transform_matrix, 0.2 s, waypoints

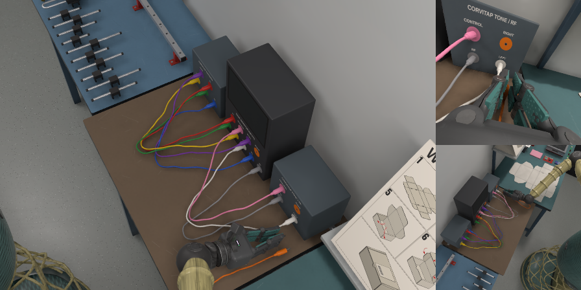R 770 -319 48, 95 -8 -30, -8 -100 0, 11. Camera 367 -743 1333, 27 48 -83, 87 -49 0
matrix: 0.303 -0.083 0.949 0.770 -0.023 -0.997 -0.080 -0.319 0.953 0.002 -0.304 0.048; gripper: 0.011

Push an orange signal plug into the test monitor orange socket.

matrix: 0.303 -0.084 0.949 0.773 -0.024 -0.996 -0.080 -0.310 0.953 0.002 -0.304 0.076; gripper: 0.000
